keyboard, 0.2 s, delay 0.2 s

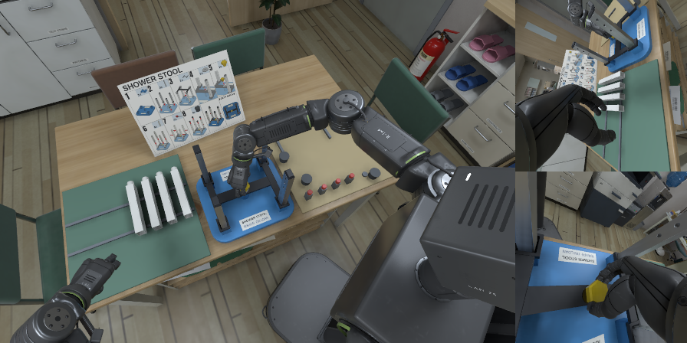R -32 830 384, 5 98 17, -26 18 -95, 34, tips 12 16 104, 20 61 105, 6 64 105, -8 34 53, -18 33 48. L -357 691 76, -33 94 12, -38 -1 -92, 35, tips 13 -16 105, 20 -63 106, 5 -63 106, -8 -34 56, -18 -33 50. Base. Camera 1683, 2 88 47, 100 -2 0

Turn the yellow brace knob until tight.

R> f1 w1 e23 x16 thumb 0 1 1 index 0 -1 0 middle 0 -1 0 ring 0 0 -1 little 0 0 -1
